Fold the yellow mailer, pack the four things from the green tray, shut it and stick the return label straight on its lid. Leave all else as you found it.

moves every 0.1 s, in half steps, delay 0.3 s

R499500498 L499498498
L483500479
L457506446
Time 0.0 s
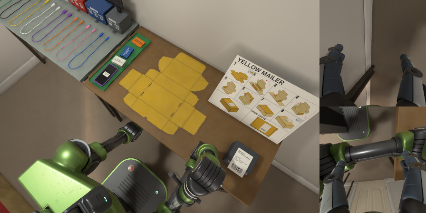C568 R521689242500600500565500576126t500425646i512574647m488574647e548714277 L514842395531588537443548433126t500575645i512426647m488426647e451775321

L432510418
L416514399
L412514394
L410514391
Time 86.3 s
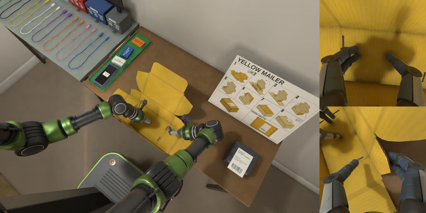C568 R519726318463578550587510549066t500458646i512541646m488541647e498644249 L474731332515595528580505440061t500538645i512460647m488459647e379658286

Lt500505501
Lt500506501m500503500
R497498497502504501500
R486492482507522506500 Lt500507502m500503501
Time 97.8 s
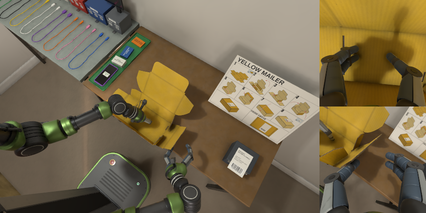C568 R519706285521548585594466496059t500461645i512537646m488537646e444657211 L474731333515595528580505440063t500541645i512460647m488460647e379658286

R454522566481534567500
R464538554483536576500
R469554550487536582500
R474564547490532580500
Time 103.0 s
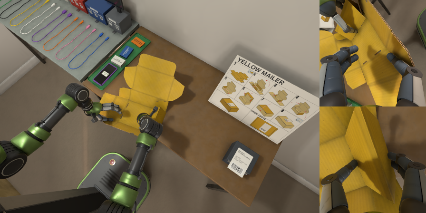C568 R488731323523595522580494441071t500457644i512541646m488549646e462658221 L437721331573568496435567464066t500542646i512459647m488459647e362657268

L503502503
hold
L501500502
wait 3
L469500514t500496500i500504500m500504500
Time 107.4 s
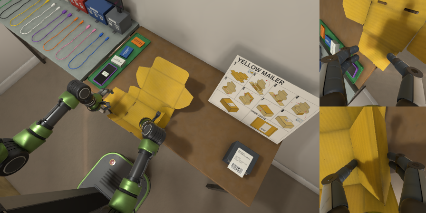C568 R491731317523595522580495440069t500456645i512540646m488544646e460658216 L428722354532581550490555417064t500542645i512461647m488460647e363658271

L608516462460418478500
L611518454458418478500
L610520450458418478500
L602522448460424478500
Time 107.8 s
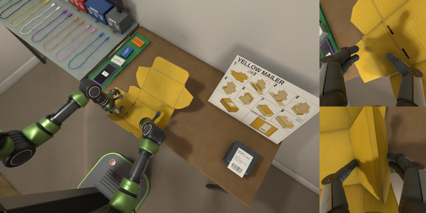C568 R491731317523595522580495440069t500456645i512540646m488544646e460658216 L443724352521586546536537414063t500541645i512461647m488460647e368658278

L574526461471444484500
L542528477
L515534490
L503534497499496498500
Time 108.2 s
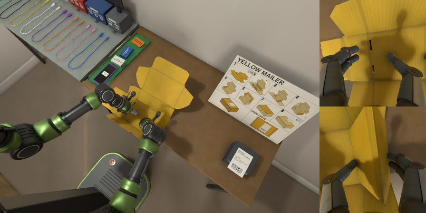C568 R491731317523595522580495440069t500456645i512540646m488544646e460658216 L460727345513593533573514434063t500541645i512461647m488460647e374658284

hold
L496522499t500501501
Lt500502501
hold
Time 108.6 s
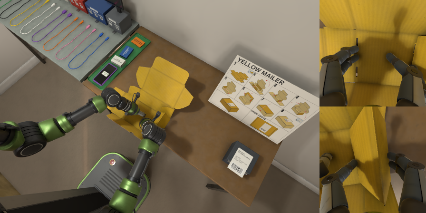C568 R491731317523595522580495440069t500456645i512540646m488544646e460658216 L465731342513595528582505444062t500539644i512461647m488460646e376658286

Lt500503502m500501501
Lt500504502m500502501
R502506494498498499500t500507500i500496500m500497500
R507488496498492499500t500502500i500499500m500499500 Lt500505502
R513466499498488499500t500499500i500501500m500501500 Lm500502501
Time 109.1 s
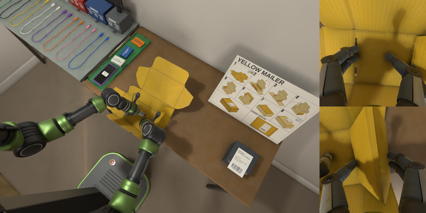C568 R491731317523595522580495440069t500456645i512540646m488544646e460658216 L465731342514595528582504443062t500538645i512461647m488459646e376658286

R519444499t500498500i500502500m500502500 Lt500506501
R522432496500494500500t500496500i500504500m500504500 Lm500502501
R521428493t500496500i500505500m500505500 Lt500506501
R519428491t500488500i500514500m500512500 Lt500506501m500502501
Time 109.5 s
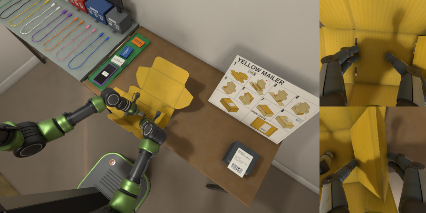C568 R491728316522595523582495443070t500455645i512540647m488544646e460659216 L465731342514595528582504443062t500539646i512461647m488460646e376658285

R517428490t500486500i500514500 Lt500507501
R517428490t500487500m500507500
R520430489t500492500
R525432486t500497500 Lt500508501
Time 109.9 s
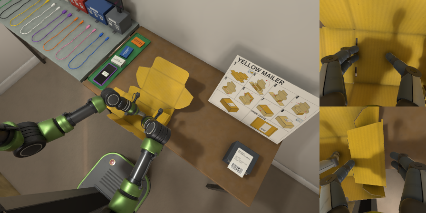C568 R494715315522595524583495444094t500443645i512553647m488555646e459658215 L465731342514595528582504443062t500539646i512461647m488460647e376658285

R530434483t500503500i500501500
R533434480t500505500 Lm500502500
R535436479t500505500
R533440480 Lt500509500
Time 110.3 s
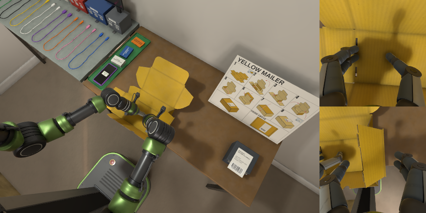C568 R498704313522595524583495444104t500436645i512557647m488557646e459658215 L465731342514595528582504443062t500539646i512461647m488460647e376658285

R525456486 Lt500509501
hold
Lt500509501m500502501
hold
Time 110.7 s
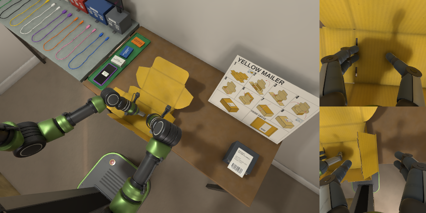C568 R502695310522595524583495444099t500441645i512557647m488557646e460658216 L465731342514595528582504443062t500540645i512461647m488461646e376658285

hold
R487488511t500505500i500496500m500495500 L498500499t500511501i500498500m500500501
R469476522t500513500i500488500m500488500 L492480500503502503500
R443476538t500513500i500488500m500488500 L458466503515522504500i500499500m500499501
R426484548t500513500i500488500m500488500 L421454509531544507500t500503500m500499500
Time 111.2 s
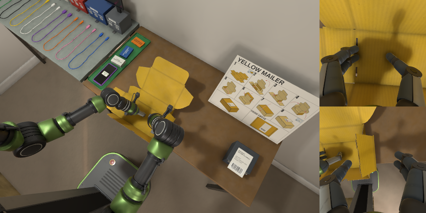C568 R503693309522595523583495444099t500441645i512557647m488557646e460658216 L465731342514595528582504443062t500540645i512460647m488461646e376658285

R419504546504502495500t500511500i500488500m500488500 L392450515543560508500t500494499m500499499
R422520540508504488500t500504500i500497500m500497500 L386448520549568510500t500493499m500499499
R431538539512502480500t500512498i500491499m500491499 L393450524553570513500t500494499
R439548541513500477500t500502500i500499500m500499500 L403454527552572515500
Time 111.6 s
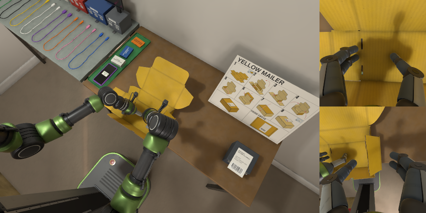C568 R497690314522595523583495444073t500455645i512545647m488545646e461659217 L461727343515593532577510437073t500550646i512459647m488460647e372659282

R447558541511496474500t500509499i500492499m500492499 L412460523551572519500
R450564538509492476500t500498501i500499500m500499500 L418466518548574520500
R456570529505490481500 L423476509544576521500
R462576518502490484500t500496501m500502501 L428488498537578523500
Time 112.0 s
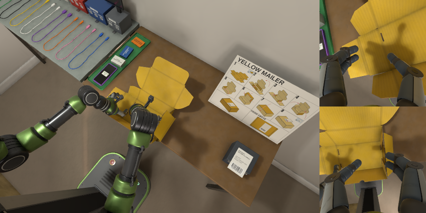C568 R486695321530592526581490443054t500466644i512536646m488536646e460658215 L443719347526583549548533419067t500543645i512459647m488459647e362657272

R470580510501490490500 L438502484531580523500
R479582502499492496500 L447514473525582522500
R490582497498494501500 L461526462517584519500
R500578494498496508500 L476534452510586515500
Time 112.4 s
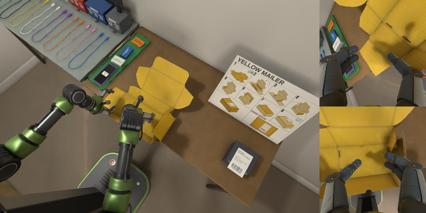C568 R478707327540586531582481446054t500464646i512535646m488535646e460658215 L430714350542572554503559419066t500543645i512459647m488459647e358655261

R512570493499500512500 L497540445502588507500
R521558493502504515500 L519538441498588499500
R530546496506506516500 L544528446494586490500
R534536497508508517500 L564518451494578486500
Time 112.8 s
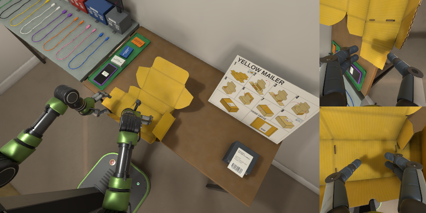C568 R477720327539587531584481449055t500464646i512535646m488536647e460658216 L424718344557573538462565434066t500543645i512459647m488459647e359655259

R528530497 L555508468496556486500
R517530499
R507532498501502502500
R501532498
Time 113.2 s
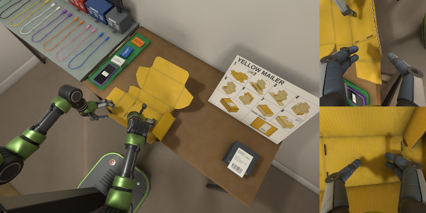C568 R481727327532589532583489446055t500464646i512535646m488536647e460658217 L432723335571570507440566455066t500543645i512459647m488459647e362657265

R499524498
hold
Rt500497501 L502500501
Rm500499500
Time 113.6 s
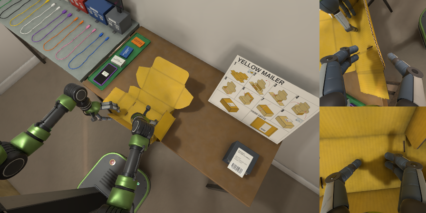C568 R482731327530589533583492445054t500465645i512535646m488536647e460658218 L434723333573568500437567460066t500543645i512459647m488459647e362657267

Rt500496501
hold
Rt500495501 L501498504
Rm500498501 L508486523500504500500
